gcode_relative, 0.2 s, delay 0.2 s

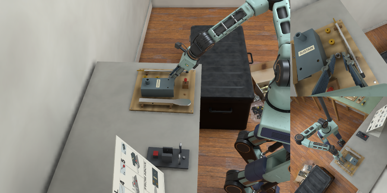R 554 -88 853, 55 6 -83, 10 -100 0, 28. Base. Camera 113 1065 1957, 33 -63 -71, -92 -39 -9

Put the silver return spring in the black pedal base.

G91 G1 X0.0 Y-0.2 Z-0.6 A0.0 B0.0 C0.0 S10.8
